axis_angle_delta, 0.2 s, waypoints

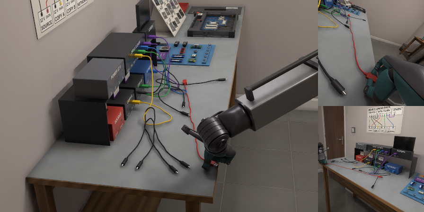R 545 350 -4, 27 -3 -96, -24 -97 -4, 0, tips 18 34 104, 19 61 104, 7 32 69, -8 29 64, -17 31 56. Base. Camera 216 1406 777, 38 -80 -46, -91 -41 -4

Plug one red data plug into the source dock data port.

position: 0.2 0.1 -0.1; rotation: 0.93 0.21 0.31 0.2; thumb: 0.1 1.8 -1.1; index: 0.4 -1.7 -1.0; middle: 0.0 0.0 0.0; ring: 0.0 -0.1 -0.1; little: 0.1 0.0 0.1
base: 0.0 0.0 0.0
